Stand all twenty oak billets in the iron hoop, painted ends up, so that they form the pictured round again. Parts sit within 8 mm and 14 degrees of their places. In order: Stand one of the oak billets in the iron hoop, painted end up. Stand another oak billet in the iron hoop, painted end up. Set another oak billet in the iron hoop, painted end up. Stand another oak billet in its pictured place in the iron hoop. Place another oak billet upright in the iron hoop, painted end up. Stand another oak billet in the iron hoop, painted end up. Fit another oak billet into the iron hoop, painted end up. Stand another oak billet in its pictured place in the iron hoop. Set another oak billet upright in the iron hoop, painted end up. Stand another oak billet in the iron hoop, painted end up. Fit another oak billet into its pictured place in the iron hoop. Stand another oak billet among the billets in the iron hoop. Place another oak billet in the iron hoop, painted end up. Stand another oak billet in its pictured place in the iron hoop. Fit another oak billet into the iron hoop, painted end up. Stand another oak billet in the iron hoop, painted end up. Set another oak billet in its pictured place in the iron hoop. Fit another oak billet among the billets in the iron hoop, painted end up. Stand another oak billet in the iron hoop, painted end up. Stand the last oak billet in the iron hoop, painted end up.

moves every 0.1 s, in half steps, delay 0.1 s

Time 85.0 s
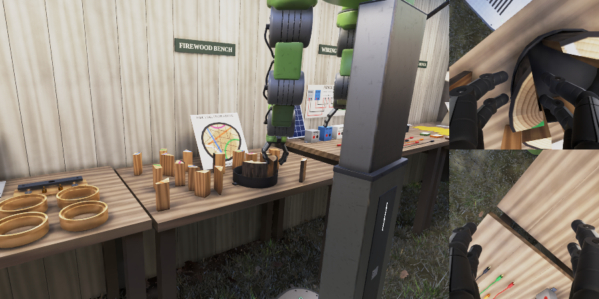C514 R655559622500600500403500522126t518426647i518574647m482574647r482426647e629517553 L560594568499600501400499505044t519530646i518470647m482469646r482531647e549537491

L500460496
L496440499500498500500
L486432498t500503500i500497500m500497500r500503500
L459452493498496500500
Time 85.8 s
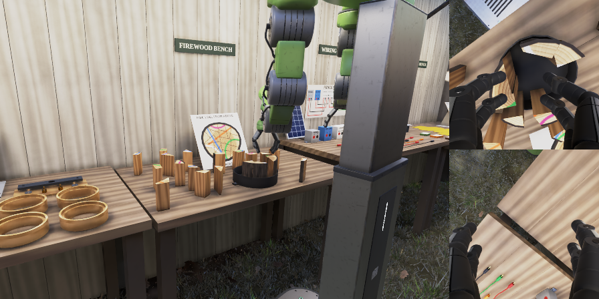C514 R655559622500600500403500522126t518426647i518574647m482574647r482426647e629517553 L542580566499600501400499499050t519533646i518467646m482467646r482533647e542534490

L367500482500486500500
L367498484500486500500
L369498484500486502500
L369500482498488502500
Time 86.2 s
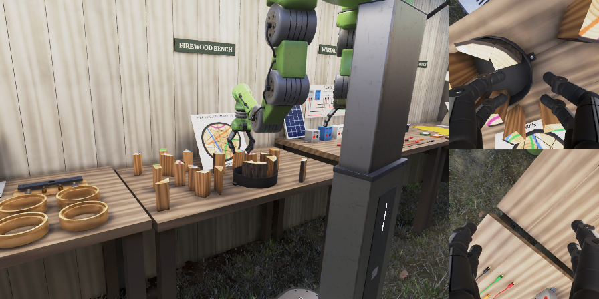C514 R655559622500600500403500522126t518426647i518574647m482574647r482426647e629517553 L512580563500600501401500488050t519533646i518467646m482467646r482533647e533533491

L367500484498490502500
L367498484500490502500
L367498482500492502500
L367498482500494502500
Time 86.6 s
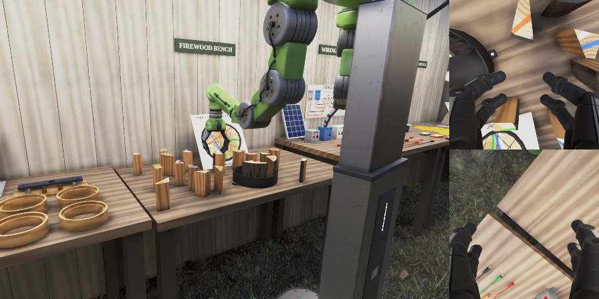C514 R655559622500600500403500522126t518426647i518574647m482574647r482426647e629517553 L483580560500600500402500480050t519533646i518467646m482467646r482533647e520529495

L371500484500494502500
L385508486
L404518488500498502500
L438520491
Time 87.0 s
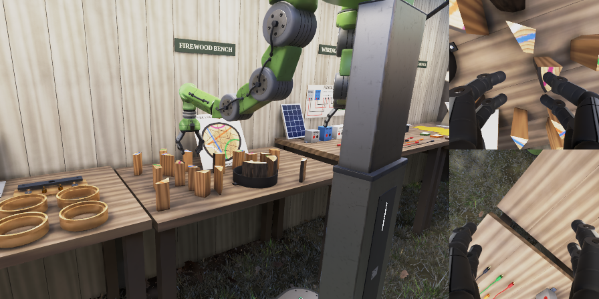C514 R655559622500600500403500522126t518426647i518574647m482574647r482426647e629517553 L456582557501600499403500477050t519533646i518467646m482467646r482533647e506523500

L469518496
L490510497502500502500
hold
hold
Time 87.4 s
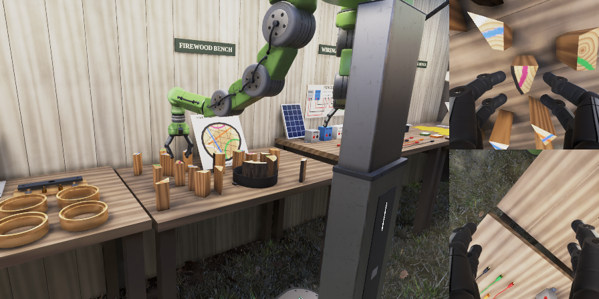C514 R655559622500600500403500522126t518426647i518574647m482574647r482426647e629517553 L450585556500600500403500476050t519533646i518467646m482467646r482533647e503522500

hold
L500510500
L500522500
L500530500
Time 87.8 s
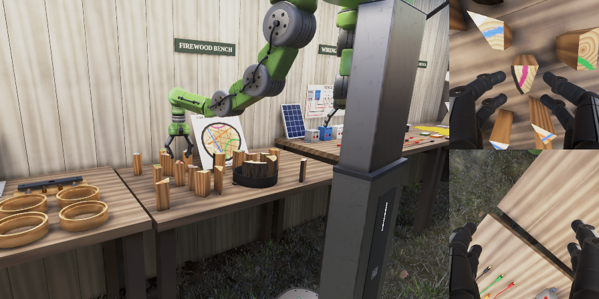C514 R655559622500600500403500522126t518426647i518574647m482574647r482426647e629517553 L450587556500600500403500476050t519533646i518467646m482467646r482533647e503522501

L502532498
L502530498
L502526498t500498500i500503500m500502500r500497500
L502516498t500495500i500505500m500505500r500495500
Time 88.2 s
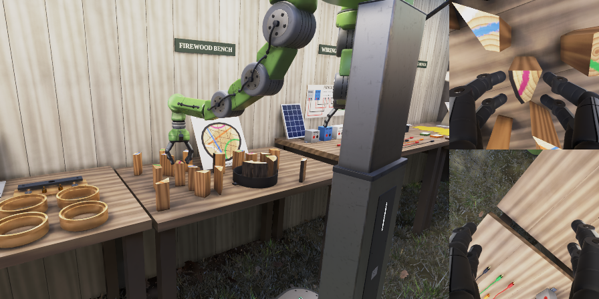C514 R655559622500600500403500522126t518426647i518574647m482574647r482426647e629517553 L450594557500600500403500476050t519533646i518467646m482467646r482533647e503523501

Lr500495500
Lt500495500i500505500m500505500r500495500
L500498496t500495500i500505500m500505500r500495500
Lt500501500i500500501m500505500r500495500
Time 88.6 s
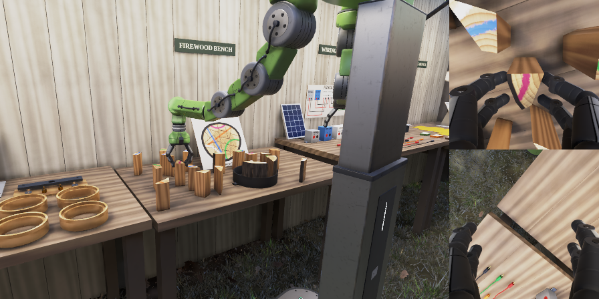C514 R655559622500600500403500522126t518426647i518574647m482574647r482426647e629517553 L450595557500600500403500476041t519528647i518471647m482472646r482527647e503523501

Li500499500m500505500r500495500
Lm500505500r500495500
Li500500499m500504500r500495500
Lm500504500r500495500
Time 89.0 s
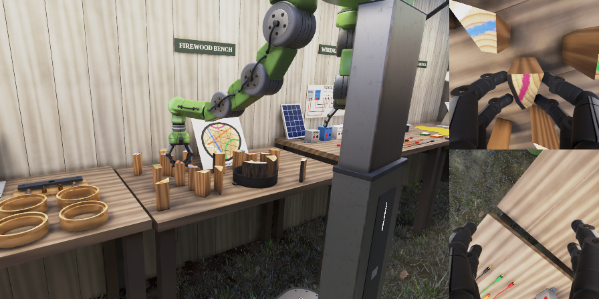C514 R655559622500600500403500522126t518426647i518574647m482574647r482426647e629517553 L450595556500600500403500476043t519530647i518471647m482478646r482522647e503523501

Lm500504500r500495500
Lm500504500r500495500
Lm500505500r500499500
Lt500497499i500504499m500504498r500495498
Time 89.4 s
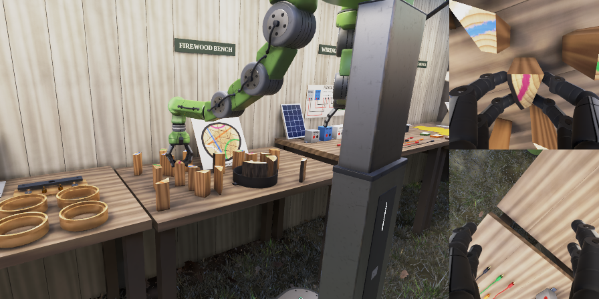C514 R655559622500600500403500522126t518426647i518574647m482574647r482426647e629517553 L450595557500600500403500476043t519530647i518471646m482481647r482518647e503523501

Lt500492498i500511497m500511496r500488495
Lt500487497i500518495m500517493r500481492
Lt500487497i500519495m500518493r500481492
Lt500487497
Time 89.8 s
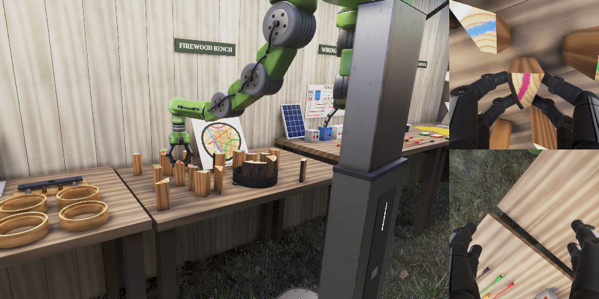C514 R655559622500600500403500522126t518426647i518574647m482574647r482426647e629517553 L450596556500600500403500476038t519527646i518473646m482483646r482516646e503523501

Lt500487496m500518492r500481492
Li500519494
Li500520494m500519492
L500496498t500487496r500480492
L500484498
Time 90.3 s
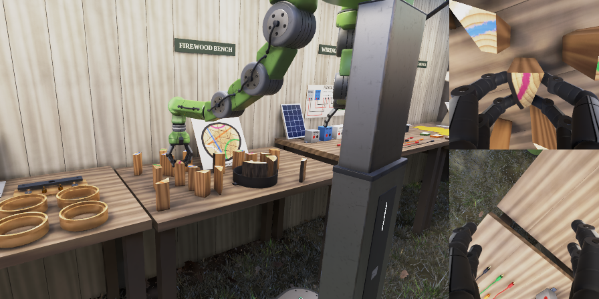C514 R655559622500600500403500522126t518426647i518574647m482574647r482426647e629517553 L450595556500600500403500476038t519527646i518473646m482484646r482516646e503523501

L500464498
L502426498
L502392498
L504376500500498500500
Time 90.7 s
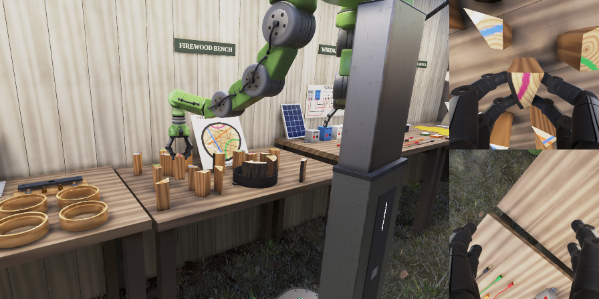C514 R655559622500600500403500522126t518426647i518574647m482574647r482426647e629517553 L450581557500600501403500476038t519527646i518473646m482484646r482516646e504521500

L512382503498492498500
L530412510498480498500
L547448518500466498500
L561476525500454500500
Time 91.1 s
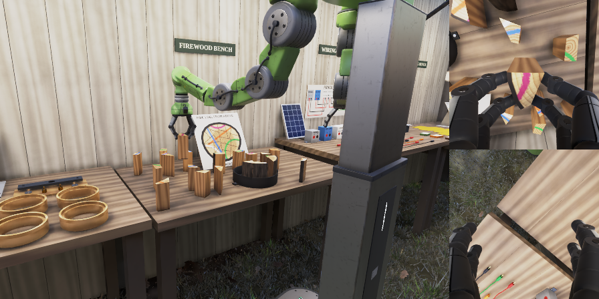C514 R655559622500600500403500522126t518426647i518574647m482574647r482426647e629517553 L456562559500600500408500462038t519527646i518473646m482484646r482516646e506517502

L574492527498448500500
L578498529500446498500
L578498529500446498500
L578498529500446498500
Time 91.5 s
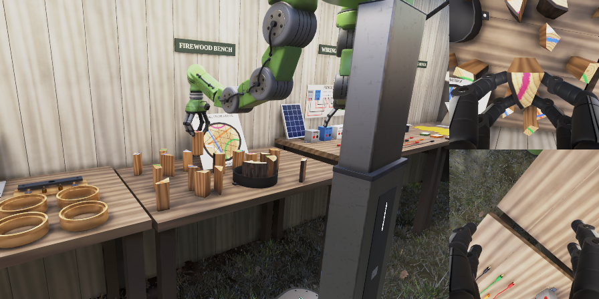C514 R655559622500600500403500522126t518426647i518574647m482574647r482426647e629517553 L473561566500600500430500428038t519527646i518473646m482484646r482516646e514520504

L578498531500446500500
L576498531500446500500
L576498529500446500500
L576498529502446498500
